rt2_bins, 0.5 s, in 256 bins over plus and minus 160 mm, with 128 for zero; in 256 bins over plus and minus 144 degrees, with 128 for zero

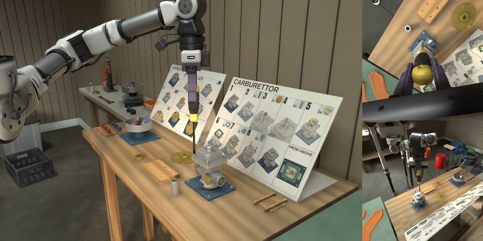R 705 31 279, 1 0 -100, 51 86 1, 31. Base. Camera 341 -644 462, 41 85 -32, 90 -44 -3

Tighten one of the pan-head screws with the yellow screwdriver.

0 128 129 133 128 128 166 205 128 128 128
